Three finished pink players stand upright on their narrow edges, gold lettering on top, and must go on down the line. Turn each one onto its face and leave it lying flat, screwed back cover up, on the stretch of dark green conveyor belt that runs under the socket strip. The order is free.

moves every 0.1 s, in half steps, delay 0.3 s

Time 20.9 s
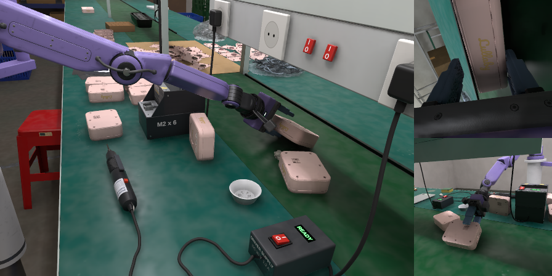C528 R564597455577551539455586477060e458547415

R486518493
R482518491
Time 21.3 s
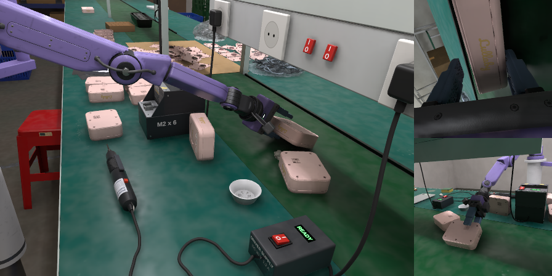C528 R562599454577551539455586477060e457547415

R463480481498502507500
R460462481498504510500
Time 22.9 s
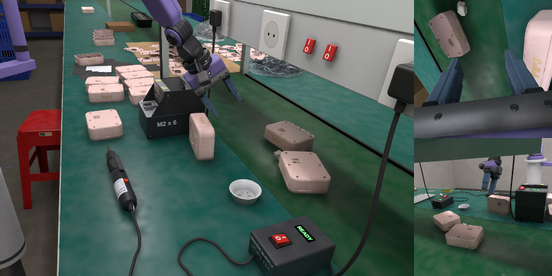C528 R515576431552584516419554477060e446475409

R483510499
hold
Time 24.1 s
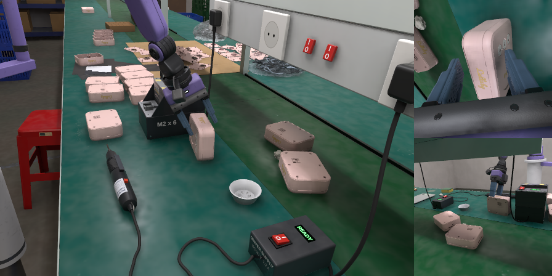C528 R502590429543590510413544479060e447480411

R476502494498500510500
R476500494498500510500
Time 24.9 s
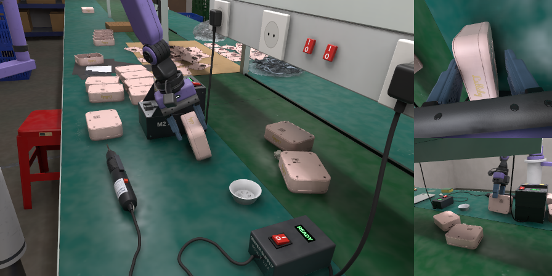C528 R495592427537593508410538479060e447479412

hold
hold
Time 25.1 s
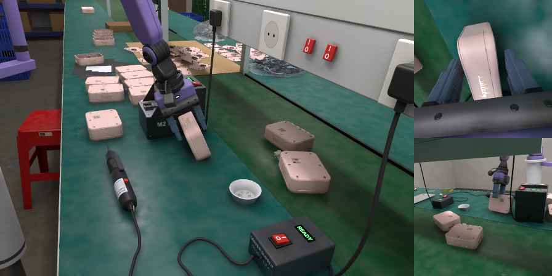C528 R495593427537593508410538479060e447479412

hold
hold
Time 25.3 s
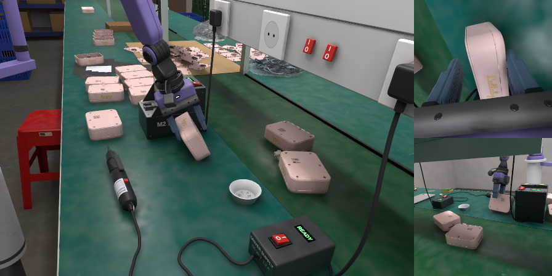C528 R495593427537593508410538479060e447479412

hold
R500496500
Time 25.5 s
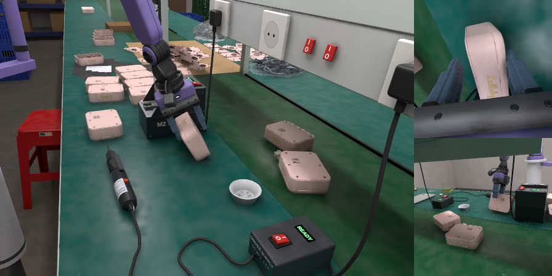C528 R495593427537593508410538479048e447479412

R497486500
R497476500500500500506
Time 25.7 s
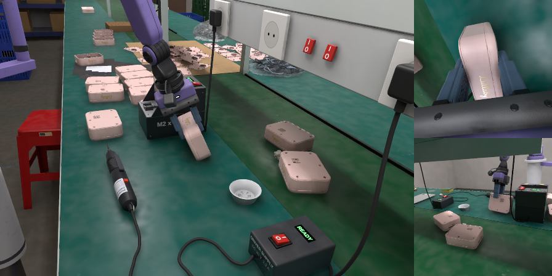C528 R495593427537593508410538479042e447479412

R497466500
R497460500
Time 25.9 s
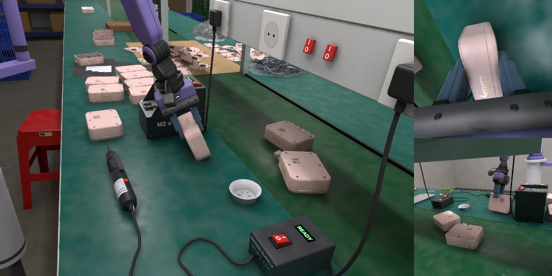C528 R495592427537593508410538479042e447479412

R499466498
R500478500
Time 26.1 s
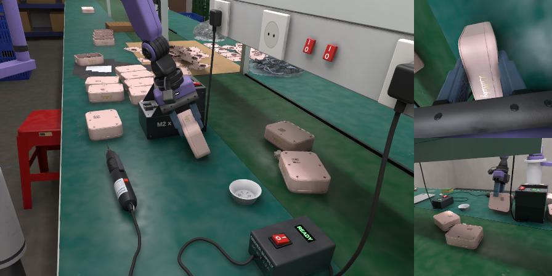C528 R495590427537593508410538479042e446476412

hold
hold
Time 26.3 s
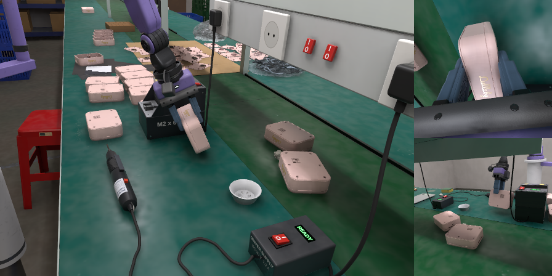C528 R494585427537593508410538479042e445472412

R500498500
hold
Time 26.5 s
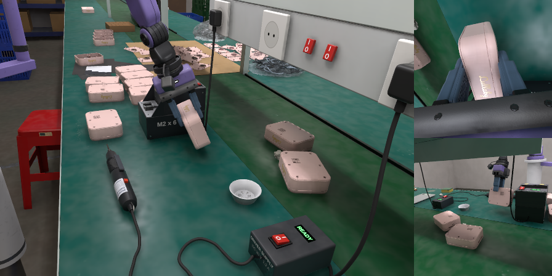C528 R494583427537593508410538479042e445470413

hold
hold
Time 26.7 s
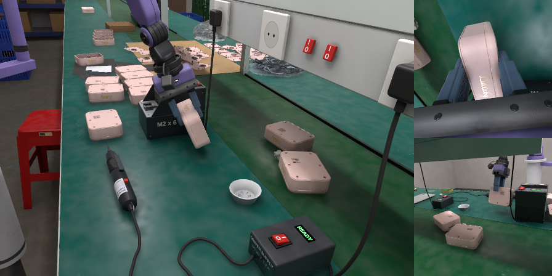C528 R494583427537593508410537479042e445470413

hold
hold
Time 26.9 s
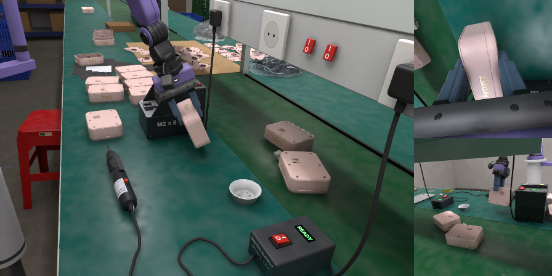C528 R494583427537593508410538479042e445469413

R516500491503498497500
R535500483503494495500
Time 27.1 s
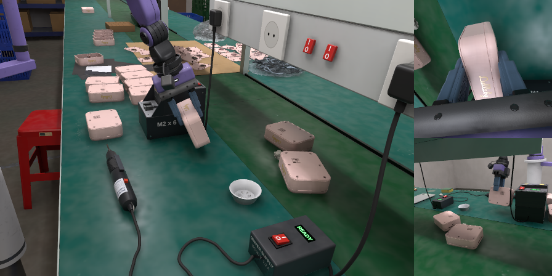C528 R494583427537593508410538479042e445469413

R558500479507488489500
R581498487511484485500
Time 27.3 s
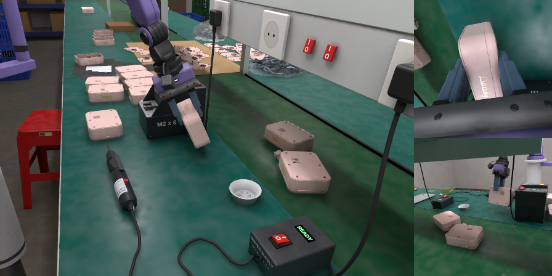C528 R494583427537593508410538479042e445469413

R589494500514480480500
R586492521515476477500
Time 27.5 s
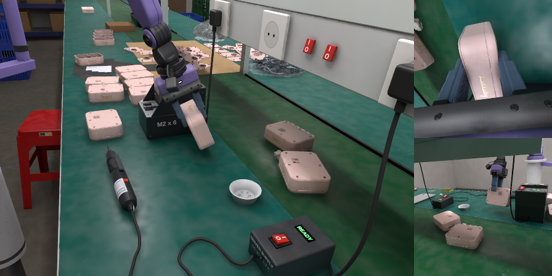C528 R498583425538592510411539477042e446471410

R578490539516476476500
R569488554516476476500
